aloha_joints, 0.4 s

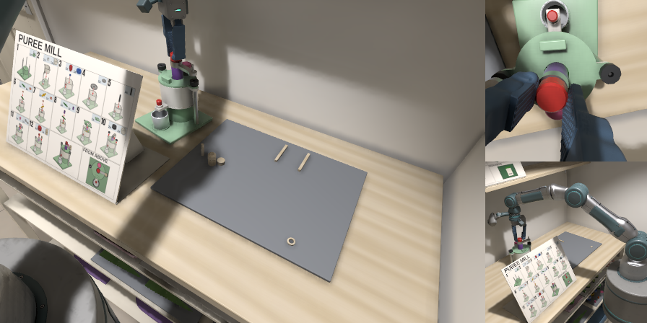R joints -22 49 57 0 73 48, 692 260 214, 0 0 -100, 45 89 0, 28. Torso joints 234. Base. Camera 113 -322 546, 64 36 -68, 54 -84 6
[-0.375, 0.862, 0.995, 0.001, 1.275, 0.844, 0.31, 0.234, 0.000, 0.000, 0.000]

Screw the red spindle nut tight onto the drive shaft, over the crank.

[-0.374, 0.867, 0.988, 0.000, 1.278, 1.089, 0.21, 0.234, 0.000, 0.000, 0.000]
